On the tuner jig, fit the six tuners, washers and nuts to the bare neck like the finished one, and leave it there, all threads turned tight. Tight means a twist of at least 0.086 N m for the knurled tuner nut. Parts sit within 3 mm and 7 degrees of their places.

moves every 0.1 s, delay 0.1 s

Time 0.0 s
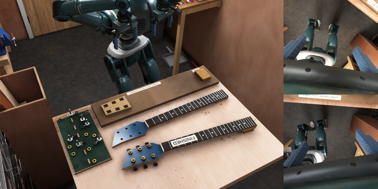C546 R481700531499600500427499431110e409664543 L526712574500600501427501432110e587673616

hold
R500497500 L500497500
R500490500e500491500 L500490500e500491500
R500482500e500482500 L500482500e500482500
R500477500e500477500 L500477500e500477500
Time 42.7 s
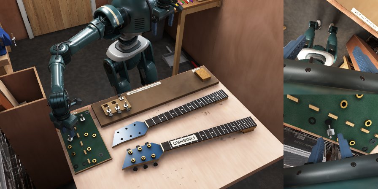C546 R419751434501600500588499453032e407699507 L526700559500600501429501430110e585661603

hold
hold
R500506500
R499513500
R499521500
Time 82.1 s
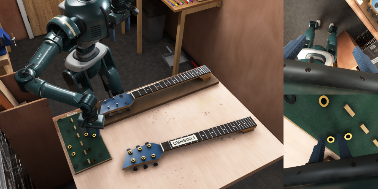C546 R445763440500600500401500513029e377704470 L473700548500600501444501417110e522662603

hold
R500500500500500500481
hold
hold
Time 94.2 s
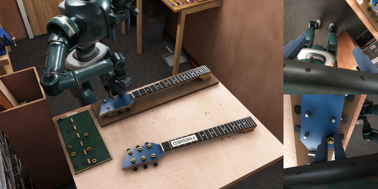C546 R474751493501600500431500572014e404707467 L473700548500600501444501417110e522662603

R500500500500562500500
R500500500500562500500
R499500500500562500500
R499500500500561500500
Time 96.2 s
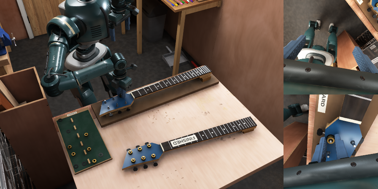C546 R474751493500600500585500447024e405708467 L473700548500600501444501417110e522662603

R500500500500438500500
R500500500500438500500
R500500500500439500500
R500500500500438499500e500495500
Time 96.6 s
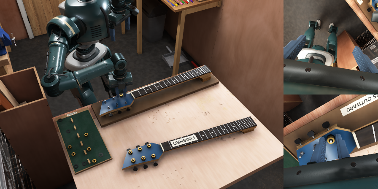C546 R474752493500600500595500532024e405708467 L473700548500600501444501417110e522662603

R500500500500438499500
R500500500500438500500
R499501500500439500500
R500500500500438500500
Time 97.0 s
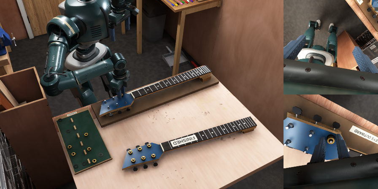C546 R474752493500600500534500594024e404707467 L473700548500600501444501417110e522662603

R500500500500438500500
R500500500500438500500
R500500500500439500500
R500500500500438500500
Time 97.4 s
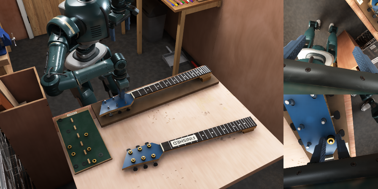C546 R474752493500600500449500586024e405707467 L473700548500600501444501417110e522662603

R500500500500438500500
R500500500500438500500e498496499
R500500500500439500500
R500500500500438500500
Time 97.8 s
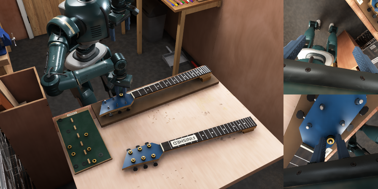C546 R474752493500600500401500514024e405707467 L473700548500600501444501417110e522662603

R500500500500438500500
R500500500500438500500
R500500500500438500500
R500500500500438500500
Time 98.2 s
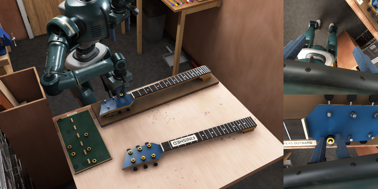C546 R474752493500600500427500431024e404706467 L473700548500600501444501417110e522662603

R500500500500438500500
R500500500500447500485e500497500
R500500500500488500500
R500500500500533500500
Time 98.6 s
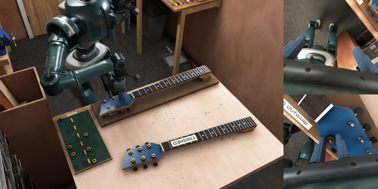C546 R474752493500600500504500400020e404706467 L473700548500600501444501417110e522662603

R500501500500557500500
R500501500500561500500
R500501499500561500500e501498500
R500501499500562500500
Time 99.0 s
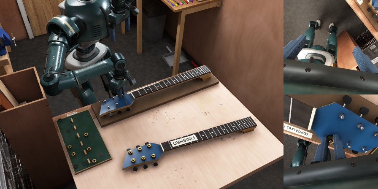C546 R474752493501600500443500418014e404707467 L473700548500600501444501417110e522662603

R500501499500562500500
R500501499500562500500
R500501499500562500500
R500501499500562500500
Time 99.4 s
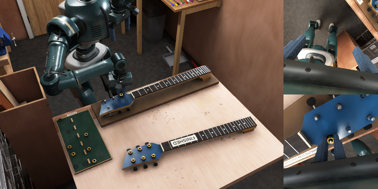C546 R474752493500600500400500492014e405706467 L473700548500600501444501417110e522662603

R499501500500562500500
R499501500500561500500e500497500
R499501500500561500500
R499501500500562501500
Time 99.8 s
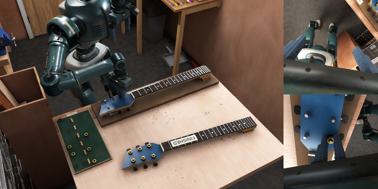C546 R474752493501600500431500573014e404707467 L473700548500600501444501417110e522662603

R499501500501562501500
R499501500501562500500
R499501500500562500500
R499501500500562501500
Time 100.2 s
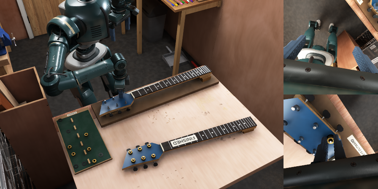C546 R474752493501600501513499599014e404707467 L473700548500600501444501417110e522662603

R500501500500562501500
R500501500500562501500e501500500
R500501500500562500500
R500501500500562500500
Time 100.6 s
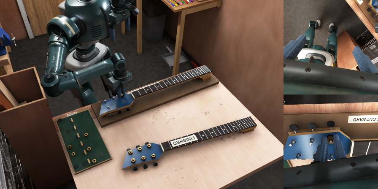C546 R474752493500600500586500552014e405708467 L473700548500600501444501417110e522662603

R500501500500562500500
R500501500500562500500e501498500
R500501500500562500500
R500501500501558500500
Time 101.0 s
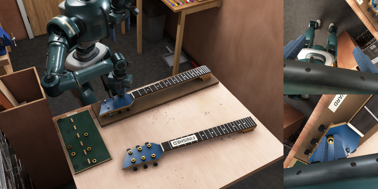C546 R474752493501600500594499466014e405708467 L473700548500600501444501417110e522662603

R500501500501537500500
R500501500500514500500
hold
hold
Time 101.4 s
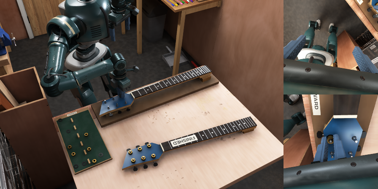C546 R474752493501600500562500421014e404708467 L473700548500600501444501417110e522662603

R500501500500476500510
R500501500500451500500
R500500500500440500500
R500499500500440500500
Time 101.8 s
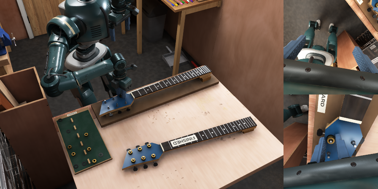C546 R474752493501600500584500446024e404708467 L473700548500600501444501417110e522662603

R501499500499440500500
R501500500499440499500
R500500500500440500500e498496499
R499500500500440500500
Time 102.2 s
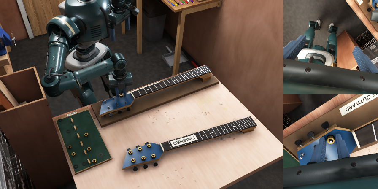C546 R474752493501600500596499529024e405708467 L473700548500600501444501417110e522662603

R500499500500441500500
R500500500500440500500
R500500500500440499500
R500500500500441499500
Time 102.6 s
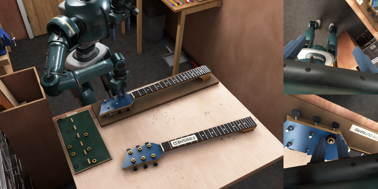C546 R474752493500600500540500592024e404707467 L473700548500600501444501417110e522662603

R500500500499440500500
R500500500499440500500
R500500500500440500500e501496500
R500500500500440500500
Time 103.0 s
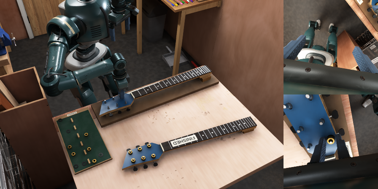C546 R474752493501600500456500590024e404707467 L473700548500600501444501417110e522662603

R500500500500440500500
R500500500500441500500
R500500500500440500500
R500500500500448500485
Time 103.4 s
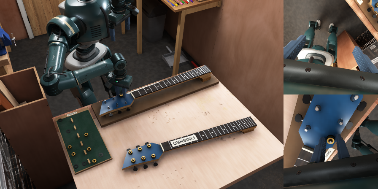C546 R474752493501600501403500525024e404707467 L473700548500600501444501417110e522662603

R500500500500486500500
R500500500500529500500
R500500500500551500500e500499500
R500500500500556500500
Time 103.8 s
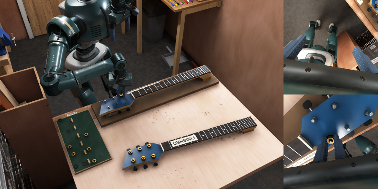C546 R474752493501600501400500503015e404707467 L473700548500600501444501417110e522662603

R500500500500556500500
R500500500500557500500
R500500500500556500500
R500500500500556500500e498498499
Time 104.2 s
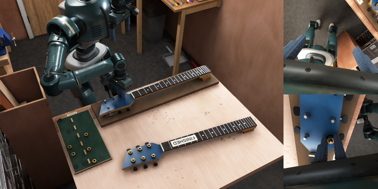C546 R474752493501600500433500574015e404707467 L473700548500600501444501417110e522662603

R500500500500556500500
R500500500500556500500
R500500500500556500500
R500500500500555500500
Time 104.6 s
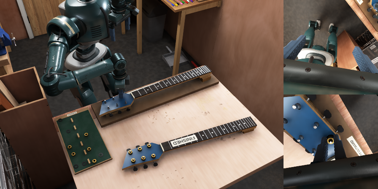C546 R474752493501600500507500600015e404707467 L473700548500600501444501417110e522662603

R500500500501547500500
R500500500501538500500
R500500499500534500500
R500500499500532500500
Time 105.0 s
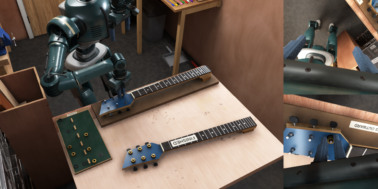C546 R474752493501600501568499573014e404708467 L473700548500600501444501417110e522662603

R500500500500499500500
hold
hold
hold
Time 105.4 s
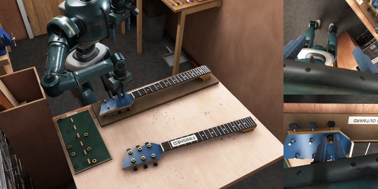C546 R474752493501600500576499565014e404708467 L473700548500600501444501417110e522662603

hold
R500500500500504500500
R500500500500508500500
R500500500500510500500
R500500500500509500500
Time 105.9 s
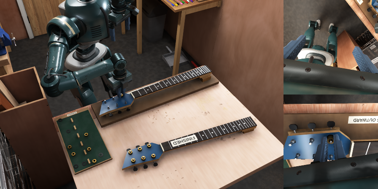C546 R474752493501600500579499561014e404708467 L473700548500600501444501417110e522662603

R500500500500507500500
R500500500500505500500
R500500500500503500500
hold
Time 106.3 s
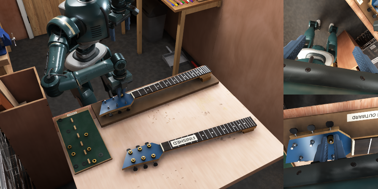C546 R474752493501600500585499553014e404709467 L473700548500600501444501417110e522662603

hold
R500500500500501500510
hold
hold
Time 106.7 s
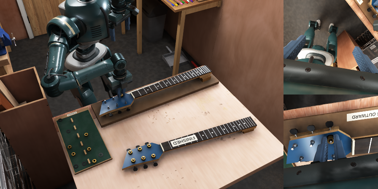C546 R474752493501600500586499552019e404709467 L473700548500600501444501417110e522662603

hold
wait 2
R499493499
R497487498
R491484494
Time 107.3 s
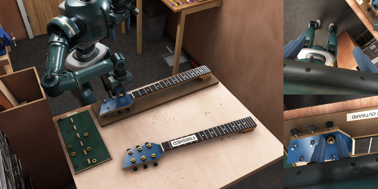C546 R474751493501600500586499551024e404708467 L473700548500600501444501417110e522662603

R484487489500500500508
R477493484
R471498480
R463500475
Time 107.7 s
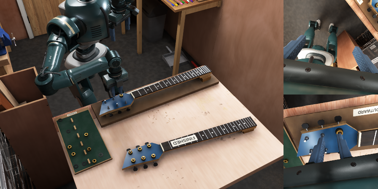C546 R468746488501600500586499551032e397706467 L473700548500600501444501417110e522662603

R457501472
R453501471
R452501471500499501500
R452501473
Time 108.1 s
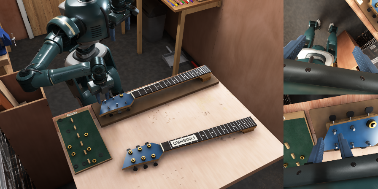C546 R451746477501600500586499551032e377703470 L473700548500600501444500417110e522662603

R451501475
R449501479
R448500483
R449500489e461487533
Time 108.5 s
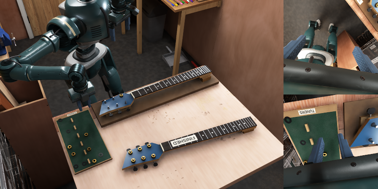C546 R430746467501600500585499552032e356697480 L473700548500600501444500417110e522662603

R452500494e465491534
R457504498
R463510500
R472519501
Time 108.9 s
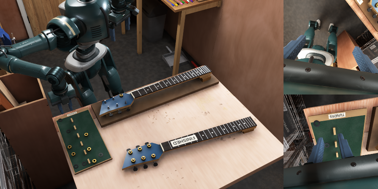C546 R410747464501600500585499552032e341692494 L473700548500600501444501417110e522662603

R481526501
R490525500
R496520500
R499511500
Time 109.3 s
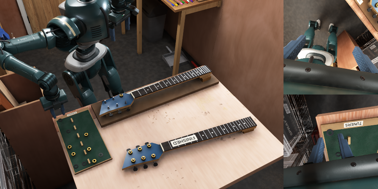C546 R401756464501600500585499552032e337689500 L473700548500600501444501417110e522662603

hold
hold
hold
R500506500500499501500
R500512500
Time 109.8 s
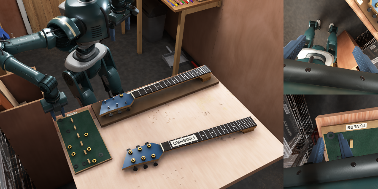C546 R401759464501600500585499552032e337689500 L473700548500600501444501417110e522662603

R500514500e501504497
R500512500
hold
R500502500
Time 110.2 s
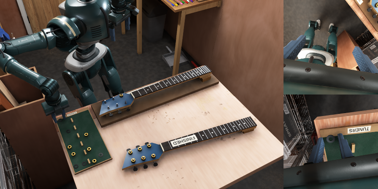C546 R401764464500600500585500553032e338690498 L473700548500600501444501417110e522662603

R500501500500500500478
hold
hold
hold
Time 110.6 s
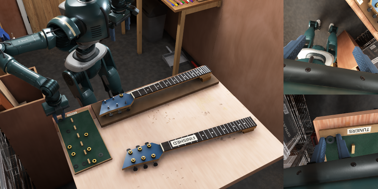C546 R401764464500600500585500553020e338690498 L473700548500600501444501417110e522662603

hold
hold
R500494500
R501485500
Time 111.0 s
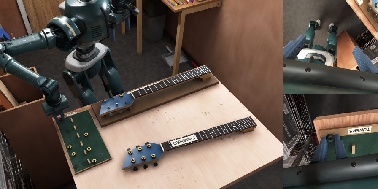C546 R401764464500600500585500553018e338690498 L473700548500600501444501417110e522662603

R504473500
R508466501
R518466504
R528471506
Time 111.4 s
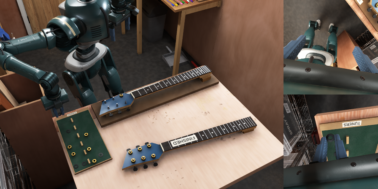C546 R403753464500600500585500553018e338689499 L473700548500600501444501417110e522662603

R537480507
R542490508
R548497510
R551500511500501499500
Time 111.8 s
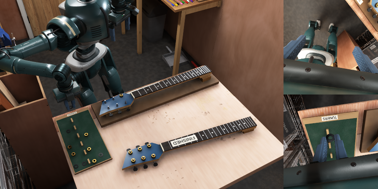C546 R419745468499600500585500553018e346693489 L473700548500600501444501417110e522662603

R553501511
R554500512
R555500512
R555500511e556511477
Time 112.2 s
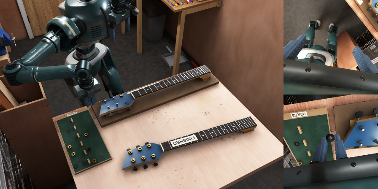C546 R441745473500600500585500552018e365700475 L473700548500600501444501417110e522662603

R554501511e556509483
R553500511
R548501511
R542500509
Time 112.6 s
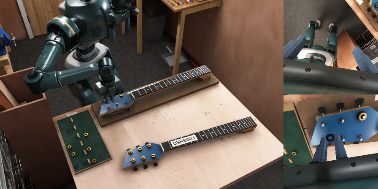C546 R464745477500600500585500552018e389704467 L473700548500600501444501417110e522662603

R534500507
R526501506
R519504504
R513506503
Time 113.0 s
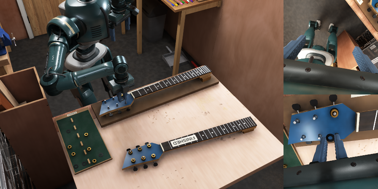C546 R477746480500600500585500552018e404706467 L473700548500600501444501417110e522662603

R507505502
hold
hold
hold
R500500499
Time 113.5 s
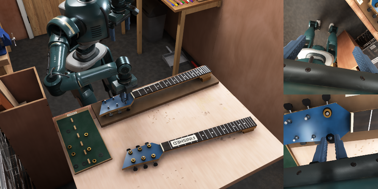C546 R480747481500600500585500552018e408707467 L473700548500600501444501417110e522662603

R502502497
R502503496
R501505498
R500505499
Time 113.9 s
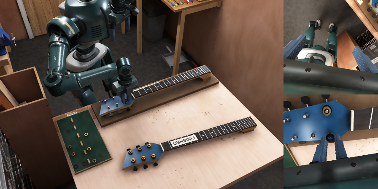C546 R480748480500600500585500552018e408707467 L473700548500600501444501417110e522662603

R500506500
R500506500
R500506500
R500505500
